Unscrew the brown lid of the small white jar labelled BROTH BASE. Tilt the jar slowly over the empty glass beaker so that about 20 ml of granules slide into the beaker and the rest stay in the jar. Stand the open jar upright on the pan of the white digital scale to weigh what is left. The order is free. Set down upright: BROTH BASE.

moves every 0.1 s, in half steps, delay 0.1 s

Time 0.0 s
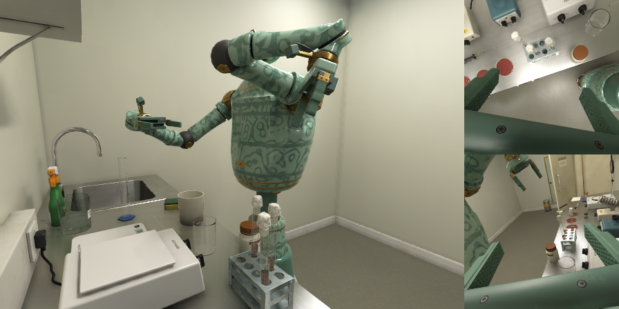C509 R442506470577507436436502423110e441527559 L542500397464590477500524597110e497454440

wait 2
L502502496500498500500
L503506493499494497500
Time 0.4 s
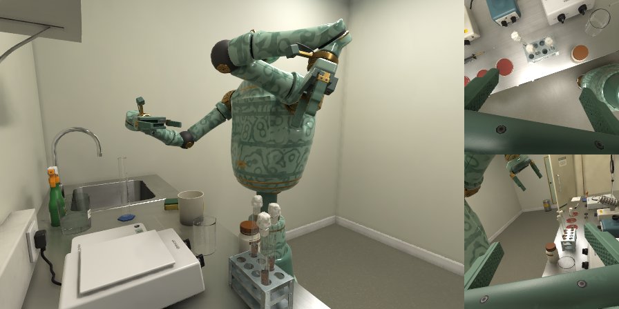C509 R442506470577507436436502423110e441527559 L542500397464590477499524597110e497454440

L509510486500488496500
R502498501 L511514481498484495500
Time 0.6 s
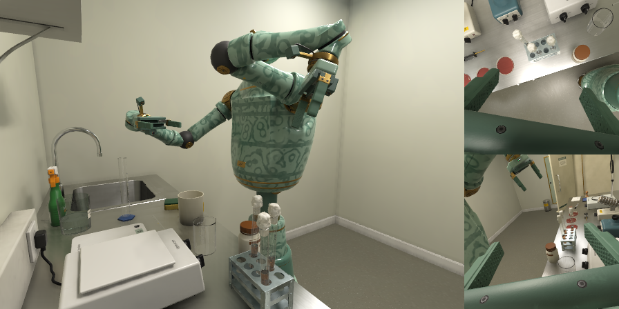C509 R442506470577507436436502423110e441527559 L543501396465591476497525597110e497454440

L514518476496480494500e494518499
L518520471497476492500e492524498
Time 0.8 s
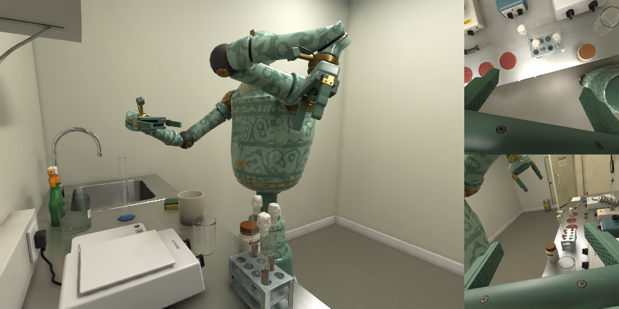C509 R442506470577507436436502423110e441527559 L544503394469591473491525596110e496456439

L524524469496472489500e492530498
L530528466494468488500e491538496
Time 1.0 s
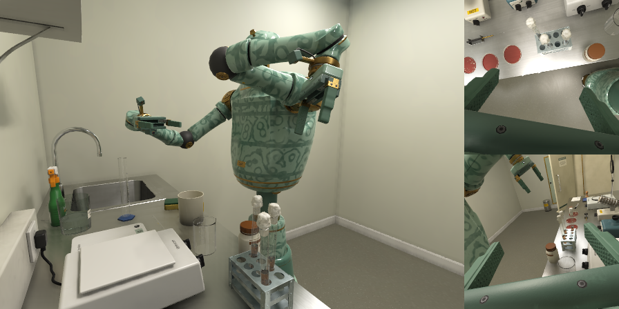C509 R442506470577507436436502423110e441527559 L546505391474592470483526595110e496459439

L534530461492464485500e495540497
L542532458490462484500e493544497
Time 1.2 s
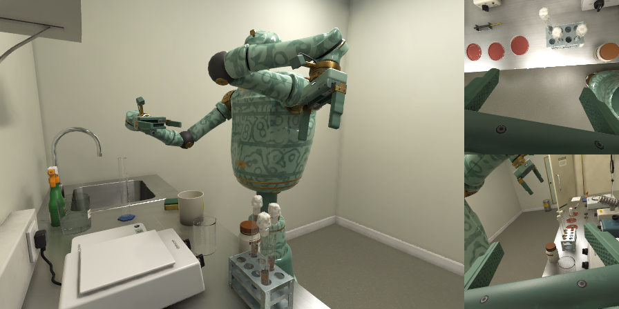C509 R442506470577507436436502423110e441527559 L549509387482592465473529592110e495462439

L547532458488458483500e492550498
L555532460484456481500e490556502
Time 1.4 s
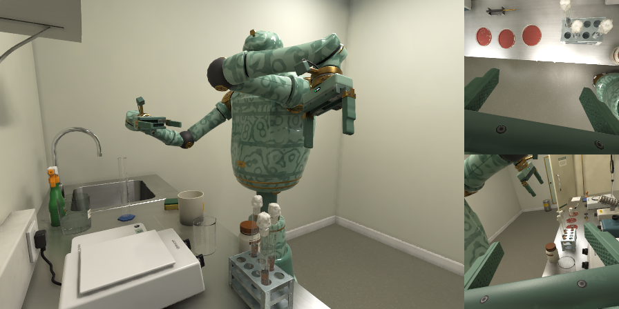C509 R442506470577507436436502423110e441527559 L554512382493592460462534586110e494467438

L561530461481454480500e496562500
L569528462477452478500e497566501
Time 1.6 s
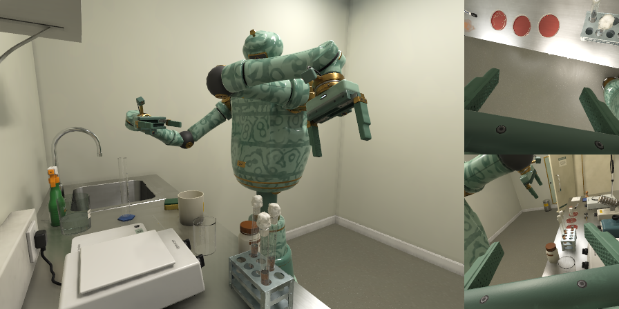C509 R442506470577507436436502423110e441527559 L559516378506589455452542577110e494472438

L576524466474452476500e495568506
L582518473469452472500e503570508
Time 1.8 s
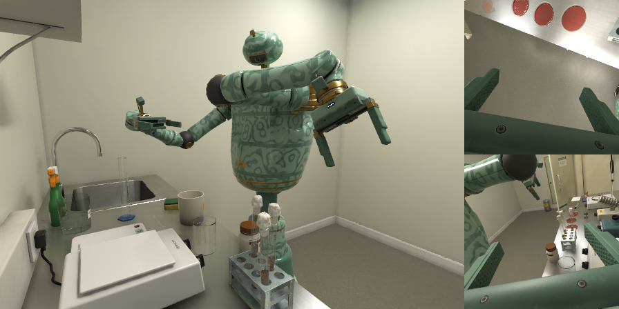C509 R442506470577507436436502423110e441527559 L567519374521584451443552564110e493479437

L586510477466452470500e504576511
L588502482461454470500e508580511
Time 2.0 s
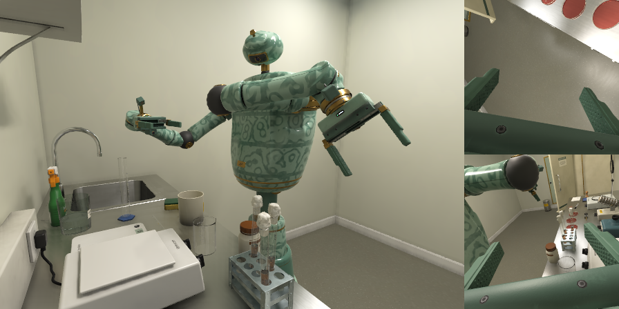C509 R442506470577507436436502423110e441527559 L575521371538576447439564547110e494486438

L589494490456458468500e512580512
L588482496451462463500e516582517
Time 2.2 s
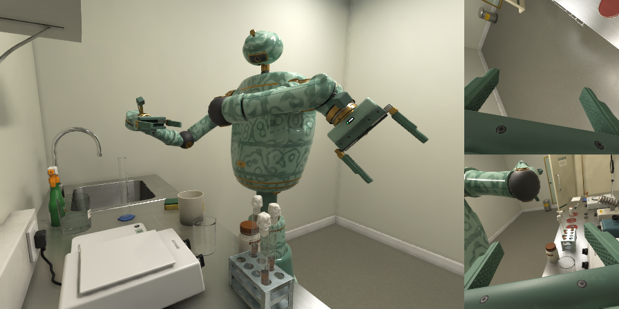C509 R442506470577507436436502423110e441527559 L584521369554563444440576527110e495494438

L583468502449468458500e522586519
L575450505450478452500e528586520
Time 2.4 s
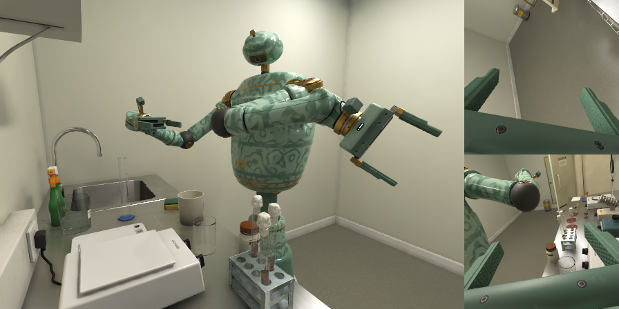C509 R442506470577507436436502423110e441527559 L594519368569544443449586505110e496502440

L562430505455488441500e536590522
L543406503462496426500e547594522
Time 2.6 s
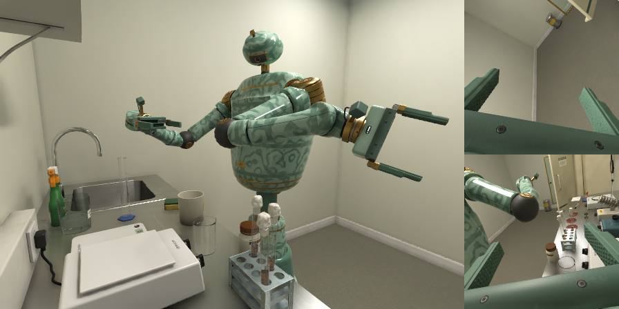C509 R442506470577507436436502423110e441527559 L601513369579521443466593487110e499511442

L513386500473502409500e558598523
L479374497488500395500e570598525
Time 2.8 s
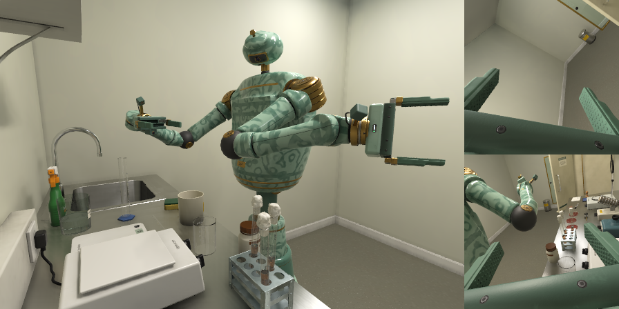C509 R442506470577507436436502423110e441527559 L605503369581491442493597475110e503520444

L453380497500492389500e579594525
L429400495508486391500e585584525
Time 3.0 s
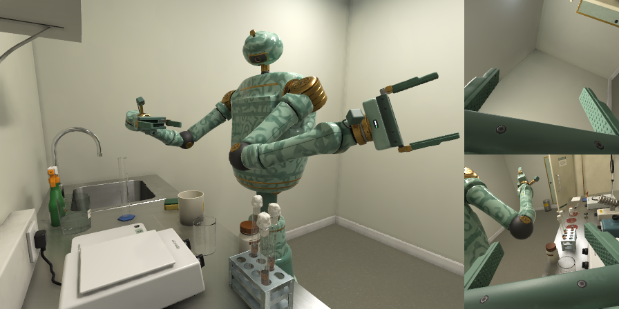C509 R442506470577507436436502423110e441527559 L602490368572460443530592473110e510530446

L421428498513476395500e589576527
L419456499516466397500e595570528
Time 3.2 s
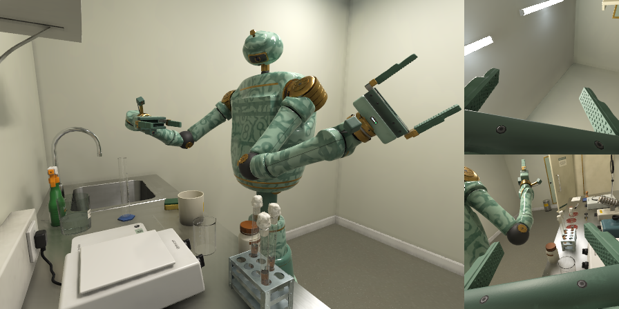C509 R442506470577507436436502423110e441527559 L594480368555437445563574479110e518539449

L422480496518458398500e605566530
L428506492522452395500e615560533
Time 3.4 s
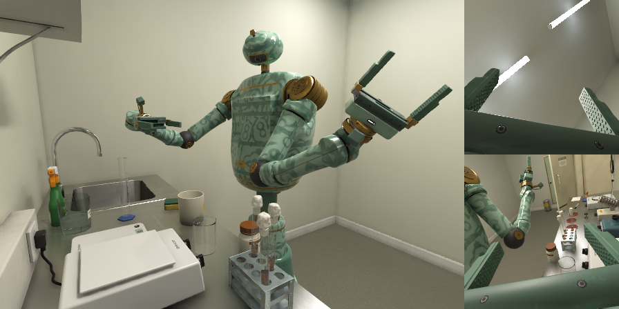C509 R442506470577507436436502423110e441527559 L586477367537424447588547493110e527546451

L439528488522446393500e626550538
L447548486520442390500e633540542
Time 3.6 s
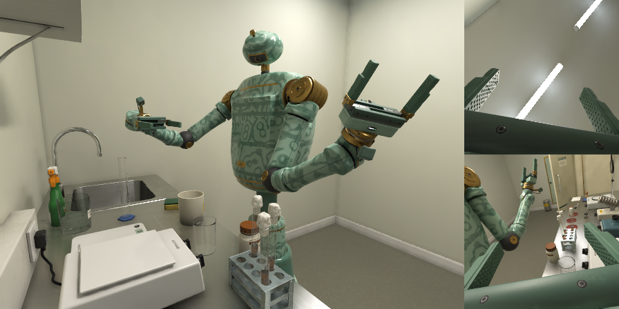C509 R442506470577507436436502423110e441527559 L579478366516418445599511513110e539552455

L456562486514442387500e635526542
L462574486510446387500e633514542
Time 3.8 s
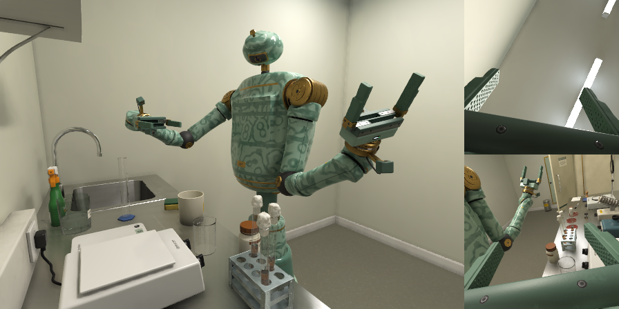C509 R442506470577507436436502423110e441527559 L574483365496419441591472532110e552556459

L469582490503452388500e631500541
L476584495496458392500e626488538
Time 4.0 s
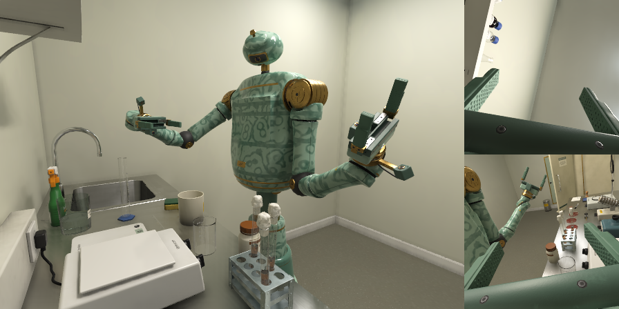C509 R442506470577507436436502423110e441527559 L570492364476427436564438545110e565558464

L484588501490466396500e620478536
L491588505488474401500e613470532
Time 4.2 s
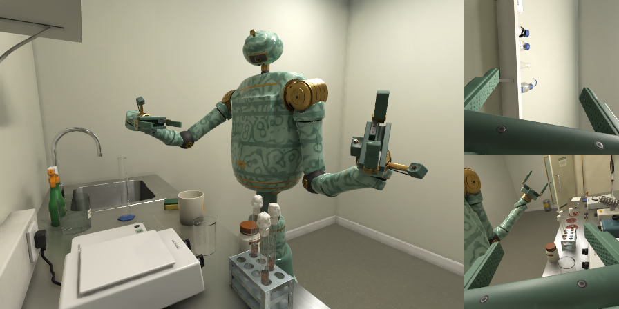C509 R442506470577507436436502423110e441527559 L568501363459439432529421554110e578557468

L497588510485480406500e605464530
L505586513481486409500e596458526
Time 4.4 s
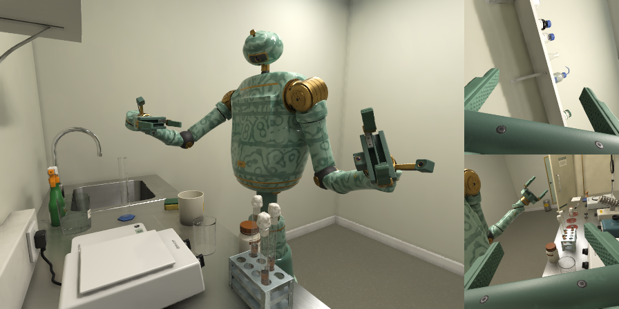C509 R442506470577507436436502423110e441527559 L567510364446453430495419558110e590554471

L510584516482492414500e589454523
L515580520483498421500e581450521
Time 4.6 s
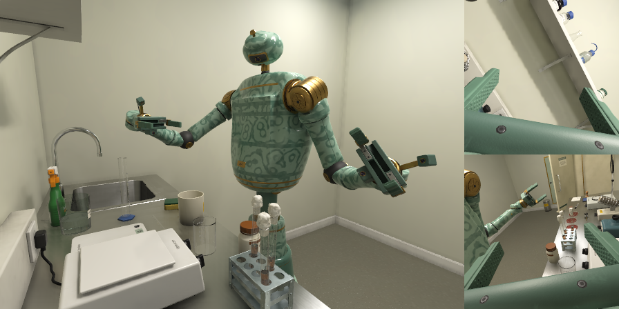C509 R442506470577507436436502423110e441527559 L568519366436468430467429563110e600550475

L520576523482502427500e572450517
L524568525483506434500e562452514
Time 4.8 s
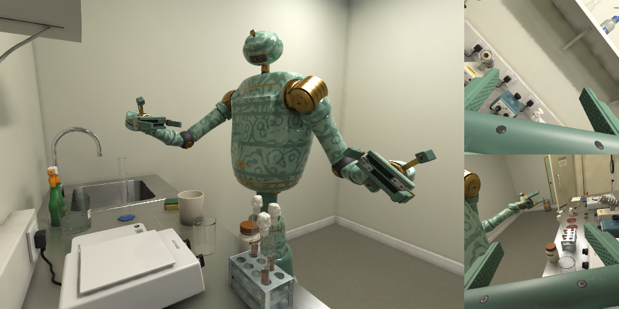C509 R442506470577507436436502423110e441527559 L570528368429483432449445566110e608545477

L525562523484508441500e557452512
L526554524486510447500
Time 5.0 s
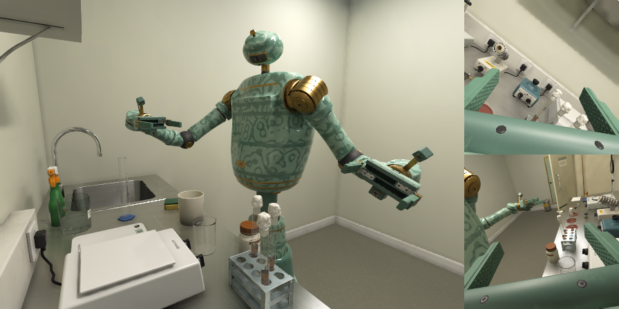C509 R442506470577507436436502423110e441527559 L572535371425496434440463570110e615540479

L525546523489510455500
L524540520490510460500e535464506
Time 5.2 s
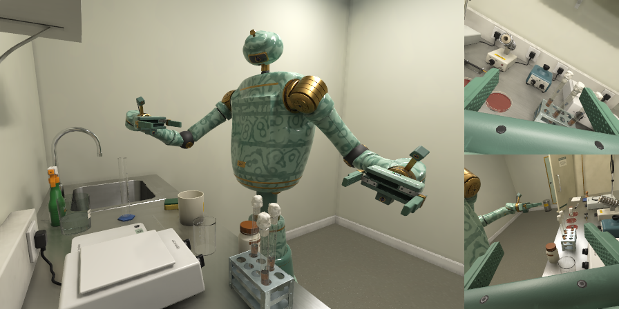C509 R442506470577507436436502423110e441527559 L575540373423507437437478574110e620535480

L520534518491508467500e531466504
L519526516492508474500
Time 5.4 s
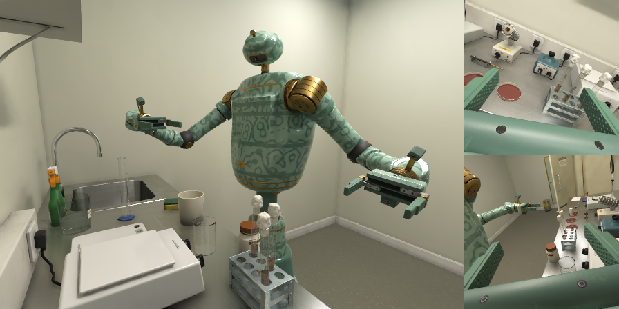C509 R442506470577507436436502423110e441527559 L577544375422516439437489577110e623531480

L515518511496506480500
L510512507497504488500
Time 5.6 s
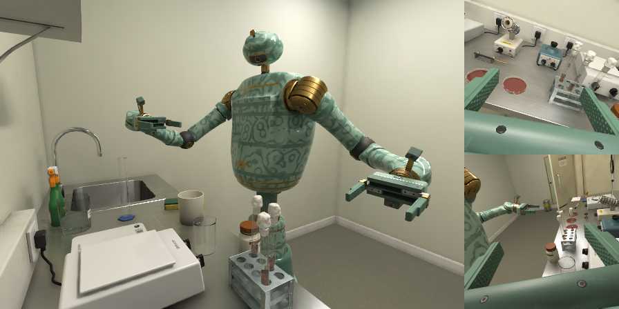C509 R442506470577507436436502423110e441527559 L579547377423521440439497579110e626528481

L505506504499504493500
hold
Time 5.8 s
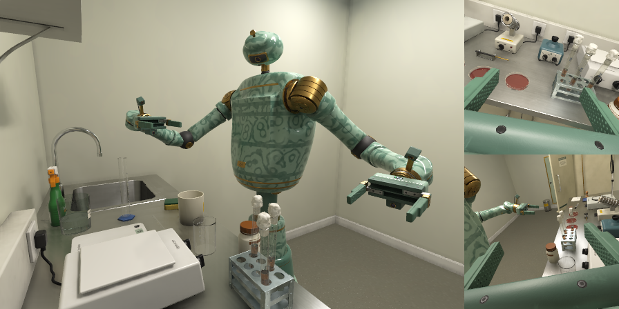C509 R442506470577507436436502423110e441527559 L580548377423524441439500580110e627527481

L500500500500500500500
hold
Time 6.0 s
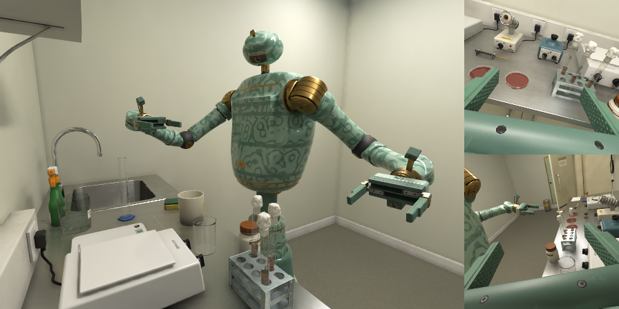C509 R442506470577507436436502423110e441527559 L580548377422525442440500580110e627526481

hold
R501504498507504503500 L483504516501504498500
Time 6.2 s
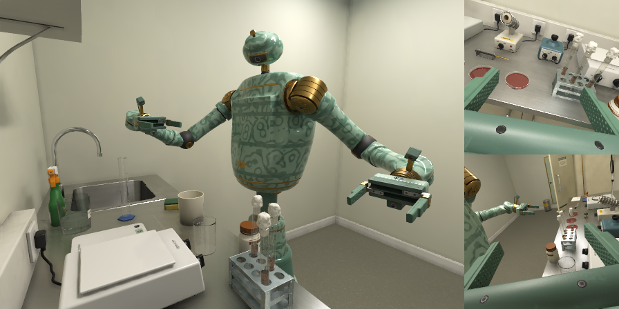C509 R442506470577507436436502423110e441527559 L580548377422524442440500580110e627527481

R501510494516506508495 L463510536502508496497
R499514493523510511500 L444516553503512493500
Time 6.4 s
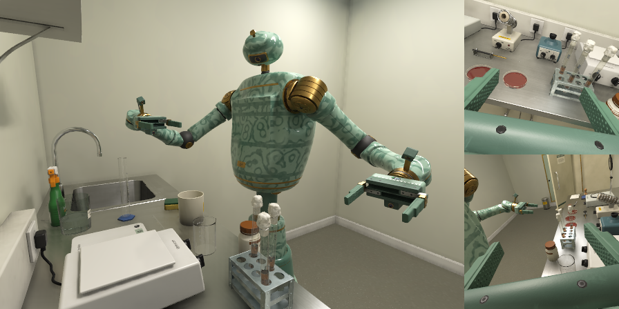C509 R442506469575511435435503424110e441527559 L578549379422525443441500581109e627527482

R499516493529512514496 L432520563504516491500
R500518491532514516500 L426524571504518491500e493496528
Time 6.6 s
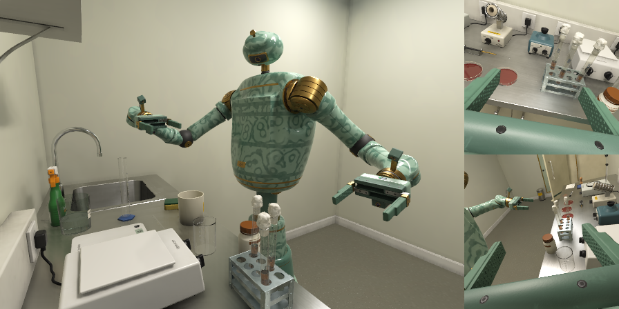C509 R442508468572520434432507427101e440525560 L571551385420528447445501584107e627526484

R500518491532512516497 L426524571505518494496e486504529
R499518493532512516500 L426524571506518492500e489502523
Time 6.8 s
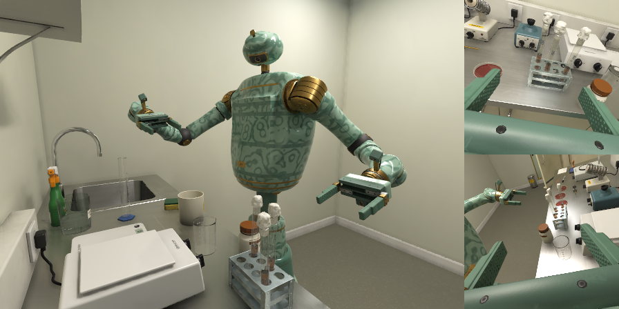C509 R442510467568532434428512432098e438523561 L564553393418531453450501587103e626525487

R499518493532514516497 L424524570504518491500
R501518494532514516500 L423526567504518491500
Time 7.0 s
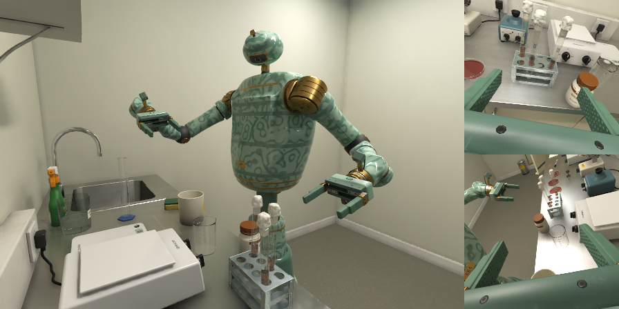C509 R442512467563543435424515437095e436520561 L555556400416535458456501590103e625526490

R501516494531512515497 L422530565505518494497
R499516493531512515500 L420534557505516494500
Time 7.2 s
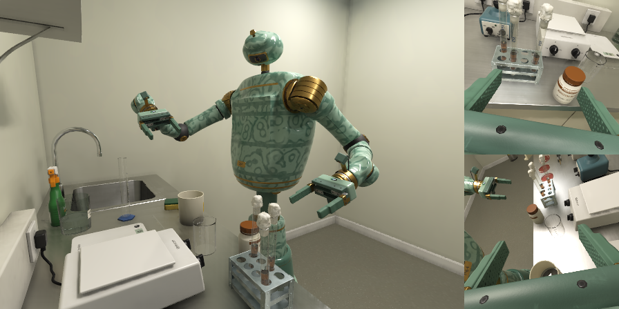C509 R442514466557554438420518443092e435517560 L547559407415537464462501592100e625525491

R498516495532512516496 L419538550503514493500
R498516495532512517500 L417542538503512495500
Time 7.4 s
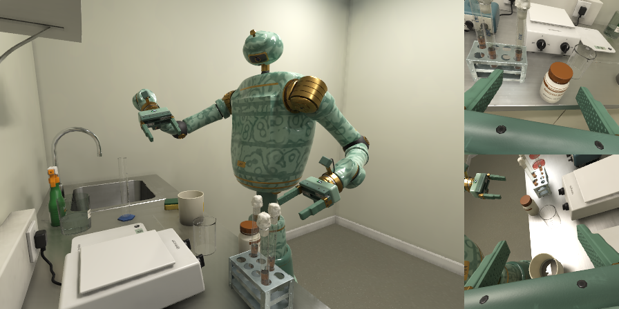C509 R442516465551564442417520448088e433514559 L538562413414540469466500594100e624527490

R500516496532512516497 L421544526502508496500e464546483
R500516496532512516500 L437538516501506498500e461542488
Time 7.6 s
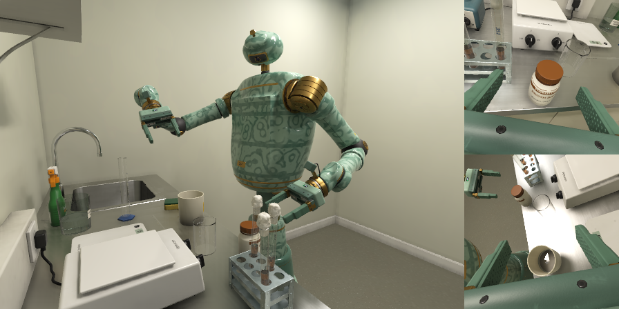C509 R442517465544573448413520455085e431510557 L529567416413541473470500595100e622530488

R499516497532514516497 L455526510501504498500
R499514497532514516500e496466467 L478514505
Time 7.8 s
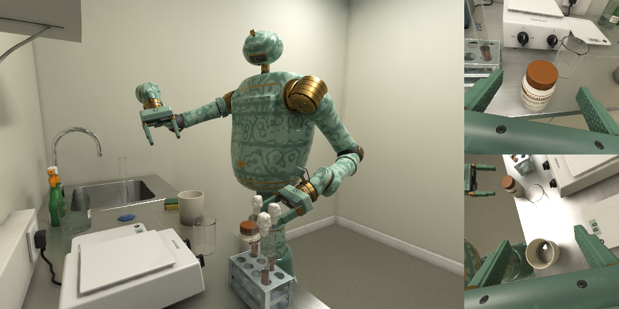C509 R442519464538581455410521461082e430506555 L523571418413542474472500596100e618535487

R501514498531512515500 L494504504
R501510498525508512500
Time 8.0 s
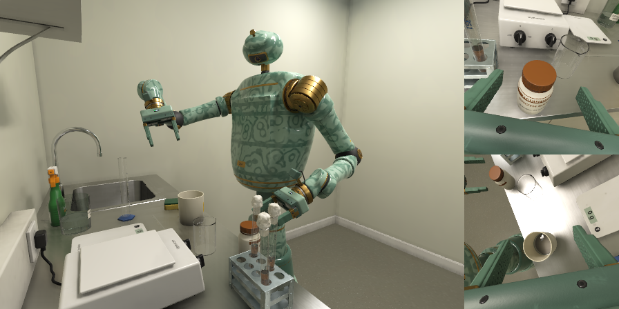C509 R441521464532588463407520468082e430502551 L521572418413542475472500596100e616537486

R500506500518506509500
R498502499508504506500
